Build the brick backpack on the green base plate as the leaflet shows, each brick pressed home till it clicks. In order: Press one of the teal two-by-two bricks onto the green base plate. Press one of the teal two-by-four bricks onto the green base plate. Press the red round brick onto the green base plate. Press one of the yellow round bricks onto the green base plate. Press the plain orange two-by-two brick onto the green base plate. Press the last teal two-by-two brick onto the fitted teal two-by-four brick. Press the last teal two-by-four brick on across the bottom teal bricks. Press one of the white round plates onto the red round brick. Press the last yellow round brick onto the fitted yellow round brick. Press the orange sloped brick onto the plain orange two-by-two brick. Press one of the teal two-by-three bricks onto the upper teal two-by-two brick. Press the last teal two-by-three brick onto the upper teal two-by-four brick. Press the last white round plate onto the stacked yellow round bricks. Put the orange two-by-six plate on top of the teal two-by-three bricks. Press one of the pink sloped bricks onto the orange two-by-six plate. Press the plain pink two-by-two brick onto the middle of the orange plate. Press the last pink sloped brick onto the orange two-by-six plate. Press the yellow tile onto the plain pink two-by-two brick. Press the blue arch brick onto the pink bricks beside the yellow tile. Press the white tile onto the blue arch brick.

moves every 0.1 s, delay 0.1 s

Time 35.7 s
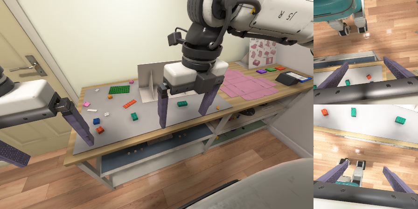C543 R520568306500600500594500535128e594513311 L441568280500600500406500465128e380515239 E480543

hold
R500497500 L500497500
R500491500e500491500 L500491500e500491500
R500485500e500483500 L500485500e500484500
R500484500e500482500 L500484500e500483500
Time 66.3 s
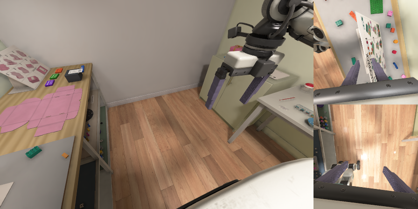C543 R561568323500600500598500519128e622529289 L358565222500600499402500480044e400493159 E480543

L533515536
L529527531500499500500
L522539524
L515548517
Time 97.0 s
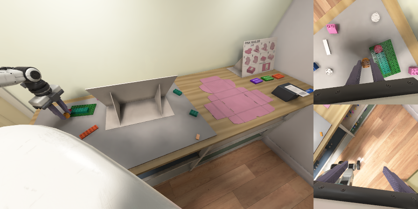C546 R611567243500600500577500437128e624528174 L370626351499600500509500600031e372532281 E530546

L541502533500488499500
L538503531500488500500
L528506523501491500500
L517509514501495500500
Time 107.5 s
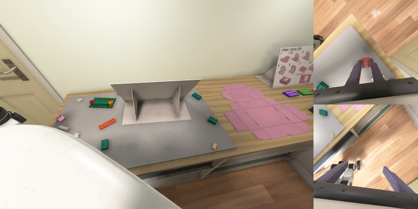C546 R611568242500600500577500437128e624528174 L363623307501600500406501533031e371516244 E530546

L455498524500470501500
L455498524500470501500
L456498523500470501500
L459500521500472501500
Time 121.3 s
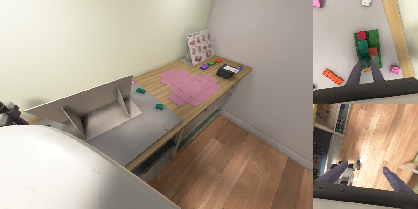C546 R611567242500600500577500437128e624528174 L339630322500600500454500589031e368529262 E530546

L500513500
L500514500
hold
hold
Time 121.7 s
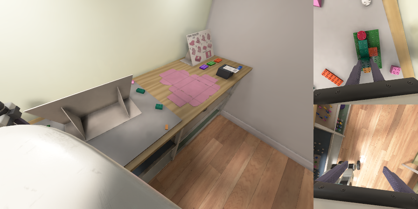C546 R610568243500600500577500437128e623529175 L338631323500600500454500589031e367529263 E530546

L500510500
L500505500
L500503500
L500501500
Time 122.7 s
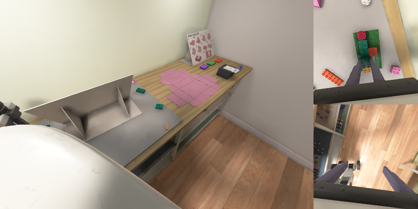C546 R611567242500600500577500437128e624528174 L339631322500600500455500589031e368529262 E530546

hold
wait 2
L500499500
L500492500
L501483501
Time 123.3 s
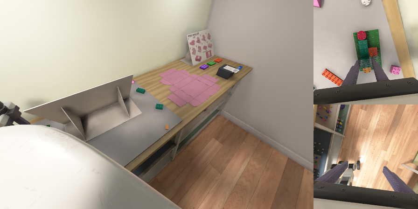C546 R611567242500600500577500437128e624528174 L339631322500600500454500589044e368529262 E530546

L507476508500502500500
L515474516500505500500
L523483526500507500500
L527495533500508500500
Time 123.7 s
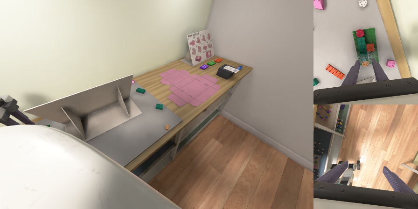C546 R611567242500600500577500437128e624528174 L342621326500600500458500591044e369525261 E530546

L530501536500509500500
L530502535500509500500
L529502533500508500500
L526501531500508500500
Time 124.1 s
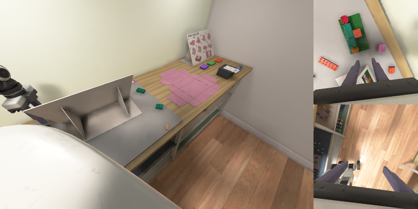C546 R611567242500600500577500437128e624528174 L355620341500600500470500595044e370527271 E530546

L520501524500506500500
L514501516500504500500
L507500508
hold
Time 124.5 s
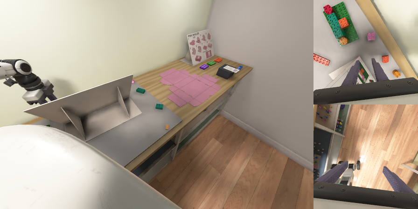C546 R611567242500600500577500437128e624528174 L364620351500600500479500598044e372530280 E530546

hold
B500500499
B500500491
B500500476
L501500501500501500500 B500500459
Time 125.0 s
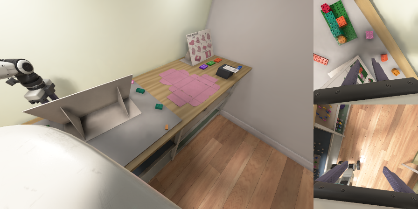C546 R611567242500600500577500437128e624528174 L364620352500600500479500598044e372530280 E530546

R501500499 L502500501 B500500445
L502500501 B500500437
R500500499 B500500436
B500500439
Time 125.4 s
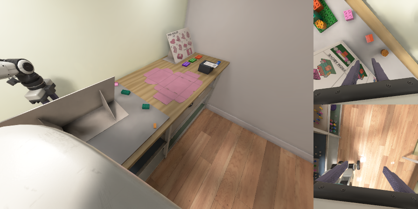C546 R611567242500600500577500437128e624528174 L365620352500600500480500598044e372530281 E530546

B500500446
B500500459
B500500475
R500500501 L498500499 B502500491
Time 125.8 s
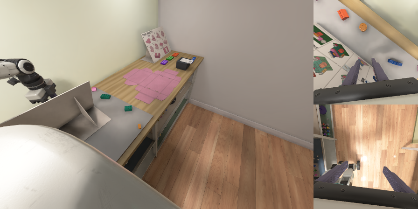C546 R611567242500600500577500437128e624529174 L365620352500600500480500598044e372531281 E530546

B513500499
L499501500 B528500501
B540500500
R501502503 L502501502 B542500499
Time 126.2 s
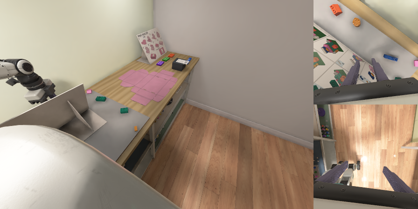C546 R611567242500600500577500437128e624529175 L365620352500600500480500598044e372530281 E530546

B534500499
B518500499
hold
hold
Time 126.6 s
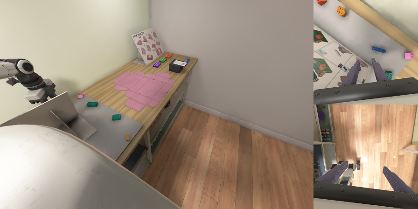C546 R611568242500600499577500437128e623528173 L364621352499600499480500598044e371530280 E530546

R500499499
hold
hold
hold
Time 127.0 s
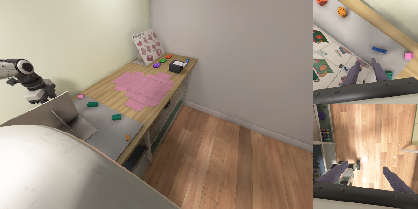C546 R611567242500600500577500437128e624528174 L365621352500600500480500598044e372530280 E530546

L506502507500502500500
L514504516500504500500
L522506526500506500500
L527507533500508500500
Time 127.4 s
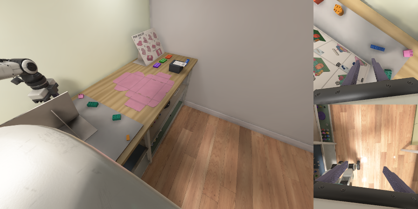C546 R611567242500600500577500437128e624528174 L368621355500600500483500599044e373532284 E530546

L531508536500510500500
L532508537500510500500
L531508537501509500500
L528509534501508500500
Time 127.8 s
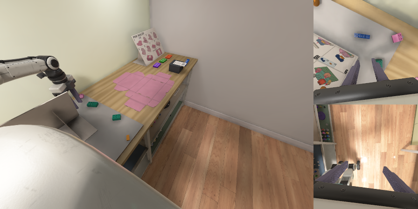C546 R611567242500600500577500437128e624528174 L380625371500600499497501600044e380538298 E530546

L520511524500506501500
L512511514500504501500
L505507506
L501503502
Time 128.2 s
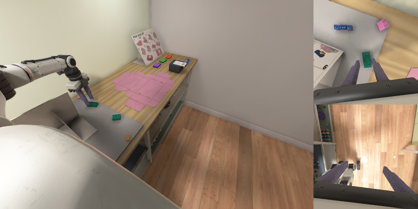C546 R611567242500600500577500437128e624528174 L390629381500600499506501600044e389544309 E530546

hold
hold
hold
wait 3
L499500500
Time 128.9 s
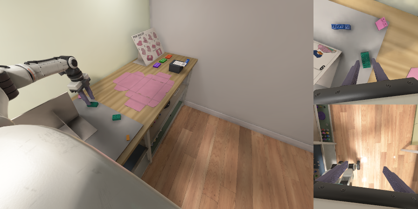C546 R611567242500600500577500437128e624528174 L390630382499600500507500600044e389544309 E530546

hold
hold
hold
L500509500
L501517500
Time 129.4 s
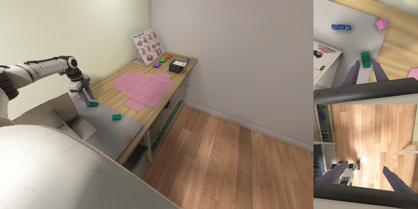C546 R611567242500600500577500437128e624528174 L390630382499600500507500600044e389544309 E530546

L501517500
L500513500
L500507500
hold
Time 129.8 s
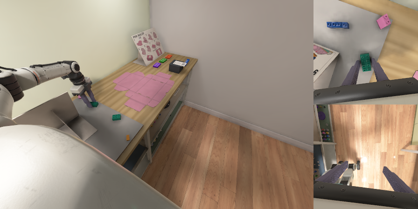C546 R611567242500600500577500437128e624528174 L390637382500600500507500600044e391546310 E530546

hold
L500500500500500500460
L500500500500500500460
L500500500500500500460
L500500500500500500469
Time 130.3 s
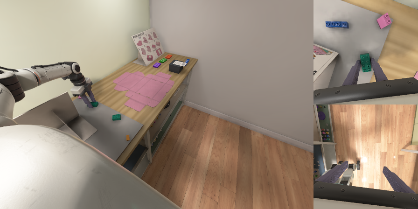C546 R611567242500600500577500437128e624528174 L390637382500600500507500600031e391547311 E530546

hold
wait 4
L500489500
L499476499
L498462497500499500500
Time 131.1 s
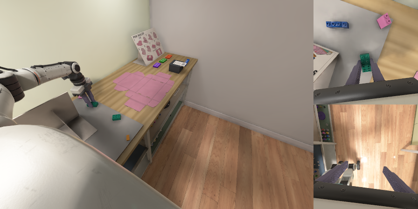C546 R611567242500600500577500437128e624528174 L390636382499600500507500600031e390546310 E530546

L498453495500498499500
L496449493500497499500
L495449491500496500500
L495450490499496500500
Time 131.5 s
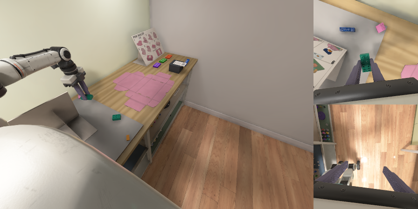C546 R611567242500600500577500437128e624528174 L389616380500600501504499600031e385540305 E530546

L495453491499496500500
L496463493
L497474495500498500500
L498487498
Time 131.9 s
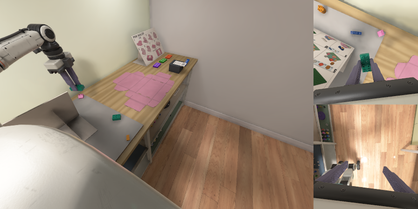C546 R611567242500600500577500437128e624528174 L387596376500600500498500600031e382537301 E530546

L499497499
hold
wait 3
L501500501
hold
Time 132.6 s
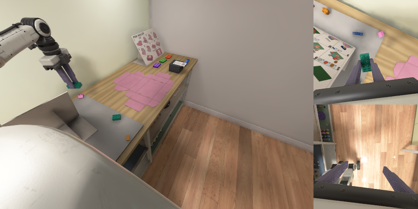C546 R611567242500600500577500437128e624528174 L386593376500600500497500600031e382537301 E530546

hold
hold
B495500500
B484500500
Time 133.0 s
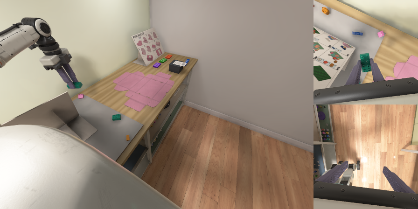C546 R611567242500600500577500437128e624528174 L386593376500600500497500600031e382537301 E530546

B469500500
B456500501
B449500501
B451500501
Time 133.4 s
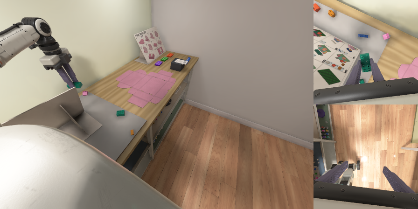C546 R611567242500600500577500437128e624528174 L386593376500600500497500600031e382537301 E530546

B460500500
B474500500
B490500501
B500500507
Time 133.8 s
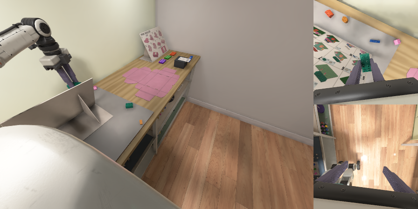C546 R611567242500600500577500437128e624529175 L386592376500600501497499600031e382537302 E530546

B503500518
B502500531
L497500499 B500500543
R499500501 L498500499 B499500552
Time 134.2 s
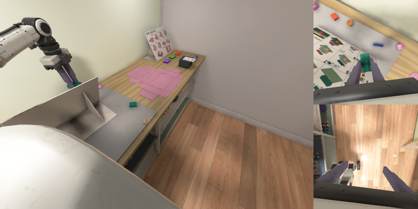C546 R611567242500600500577500437128e624528174 L386593376499600500497500600031e382537301 E530546

L499500499 B499500560
B500500567
B500500572
L499500500 B500500575
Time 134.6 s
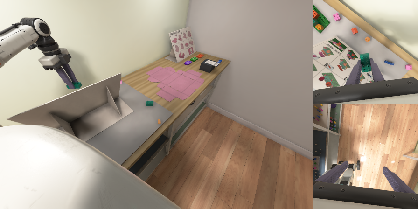C546 R611567243500600500577500437128e624528175 L386593376500600500497500600031e382537301 E530546

B500500576
B500500574
B500500570
B500500565
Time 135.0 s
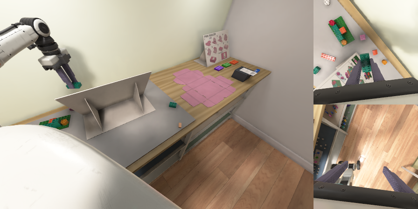C546 R611567243500600500577500437128e624528175 L386593375500600500497500600031e382537301 E530546

L501500500 B500500558
B500500549
L501500500 B500500538
L501500500 B500500527
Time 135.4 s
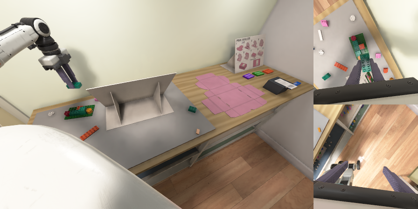C546 R611567243500600500577500437128e624528175 L386593376500600501497499600031e382537301 E530546

R500500499 B500500515
R501500498 L502500501
R501500499
hold
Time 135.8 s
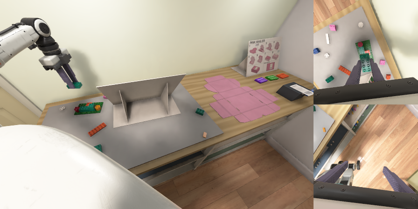C546 R611567242500600500577500437128e624528174 L386593376500600500497500600031e382537301 E530546

hold
hold
L499510498500499500500
L498522495500498500500
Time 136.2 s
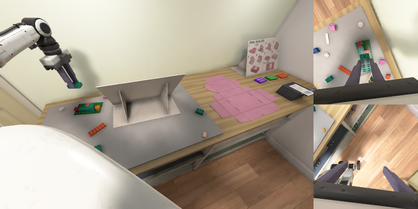C546 R611567242500600500577500437128e624528174 L386593376500600500497500600031e382537301 E530546

L495534493500497500500
L494542491500496500500
L495545490500496500500
L496543491500496500500
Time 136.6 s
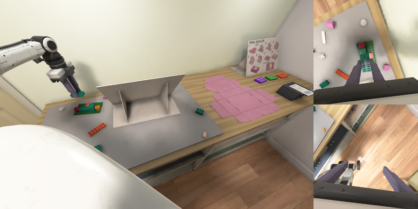C546 R611567242500600500577500437128e624528174 L384609372499600500492500600031e380537298 E530546

L496534494500497499500
L498523497
L499512499500499500500
L500504500
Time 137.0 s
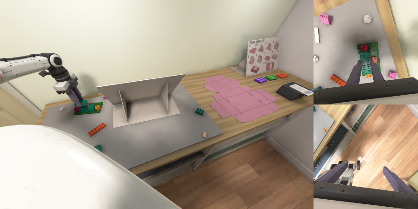C546 R611567242500600500577500437128e624528174 L383623370500600500488500599031e379537297 E530546

L500501500
hold
hold
hold
L499507500
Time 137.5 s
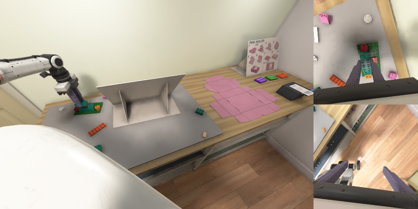C546 R611567242500600500577500437128e624528174 L383623370500600500488500599031e379537297 E530546

L499514500
L500515500
L501511501
L501507500
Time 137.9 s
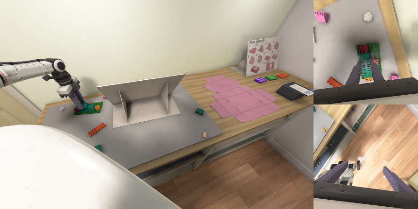C546 R611567242500600500577500437128e624528174 L383628370500600500488500599031e380538298 E530546

L500504500
L500503500
L500503500
L500506500
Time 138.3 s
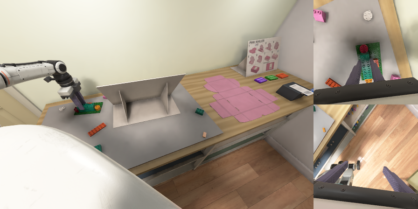C546 R611567242500600500577500437128e624528174 L383630370500600500488500599031e380539299 E530546

L500510500
L500515500500500500500
L500520500
L500518499
